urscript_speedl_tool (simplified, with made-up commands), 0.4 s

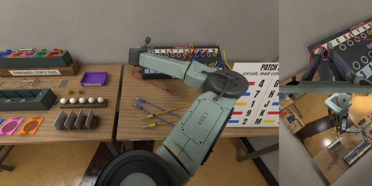R 66 323 692, 34 29 90, 89 22 -41, 9. Base. Head -2 47. Camera 1313, 0 73 69, 100 0 0

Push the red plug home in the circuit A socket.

speedl(in_tool([0.030, 0.001, -0.030, 0.00, 0.00, 0.00]), a=5)
rq_move(234)
set_base([0.001, 0.000, 0.001])
set_head([0.00, 0.00])
